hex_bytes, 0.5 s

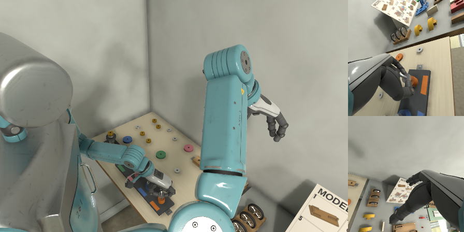R 201 375 440, 0 100 0, 98 0 22, 96, tips 15 -12 123, 21 106 124, 4 106 125. L -24 828 595, 0 100 0, -100 0 7, 10, tips 18 -29 107, 18 -64 108, 6 -44 62. Base. Camera 1670, 2 59 81, 100 -3 0

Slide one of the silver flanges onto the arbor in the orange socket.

8008008008008008000008008008008008008008008008008008007F2800800800E058038528217F2799820800800800800800800
